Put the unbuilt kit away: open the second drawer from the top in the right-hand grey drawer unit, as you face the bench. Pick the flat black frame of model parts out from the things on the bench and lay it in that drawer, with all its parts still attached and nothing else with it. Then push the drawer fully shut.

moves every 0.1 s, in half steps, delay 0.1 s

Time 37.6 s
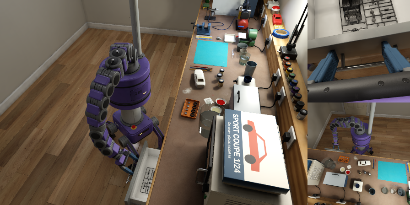C544 R467819434567572482474500403088e425715455

R607494473
R607494473
R604494474
R597494476
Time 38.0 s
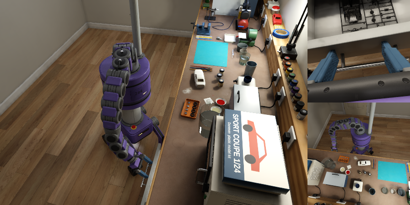C544 R490818428567572483474500403089e446715452

R580496480
R563496483
R551496487
R544494488
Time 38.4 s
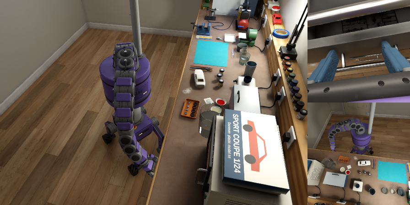C544 R506818424567572483474500403088e458716451

R538496492
R533496494
R526496496
R514496497498500499506
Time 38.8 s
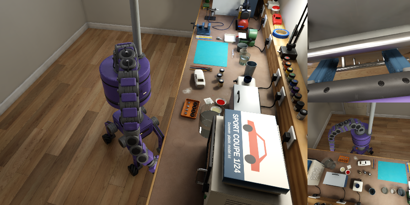C544 R514818422567572483475500403088e464717451

R490492502
R463488510
R438478517
R423468522
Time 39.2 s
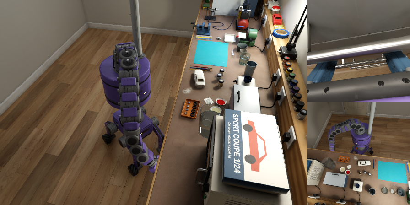C544 R509817423567572482475500403094e458714451

R419454522
R419446522
R425448525502498501500
R432450517
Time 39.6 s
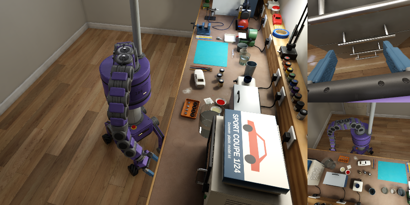C544 R492807428568571482474499403094e442703451

R445462516
R463472510
R482484506
R495494502
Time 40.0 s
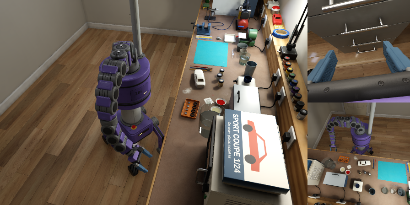C544 R482800430568572482475500403094e433697453

hold
hold
hold
hold
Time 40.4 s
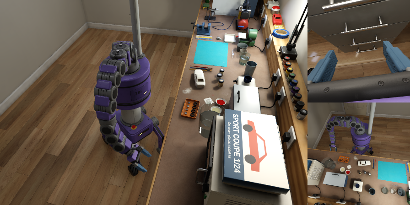C544 R482800430568572483475500403094e433697453

hold
hold
hold
hold
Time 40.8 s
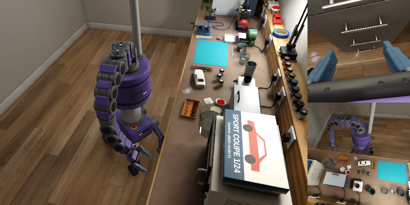C544 R482800430568572483475500403094e433697453

hold
hold
hold
hold
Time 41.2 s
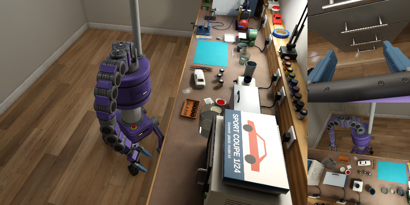C544 R482800430568572483475500403094e433697453

done
